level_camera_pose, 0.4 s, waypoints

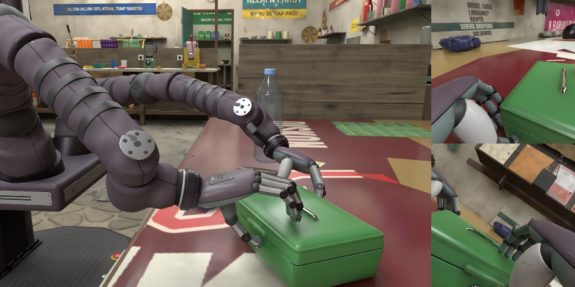R 98 275 588, 66 74 9, 74 -67 10, 60, tips 15 5 140, 21 80 140, 4 80 140, -12 81 136, -27 83 120. L 183 315 768, -7 82 -57, -91 17 37, 28, tips 15 -19 140, 21 -70 141, 4 -54 141, -12 -52 136, -27 -54 121. Camera 348, 0 22 98, 100 0 0
R525569397566574509574433510060t500500500i500500500m500500500r500500500l500500500 L546579442493582443409517537028t500500500i500500500m500500500r500500500l500500500

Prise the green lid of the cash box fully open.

R525564397566574509574433510060l500501500 L546579442493582443409517537011t500494499i500504500m500502499r500496500l500497500
